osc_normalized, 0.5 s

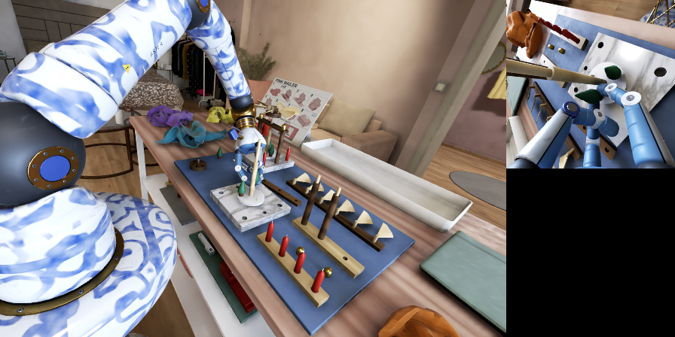R 483 102 83, -11 -70 -71, -2 72 -70, 25, tips 0 29 103, 18 9 149, -7 11 145. Base. Camera 129 -324 408, 54 70 -47, 82 -55 14

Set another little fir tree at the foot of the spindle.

[0.017, 0.006, -0.016, -0.177, -0.008, 0.000, 0.86, 0.000, 0.000, 0.000, 0.000, 0.000, 0.000, 0.000, 0.000, 0.000, 0.000, 0.000, 0.000]
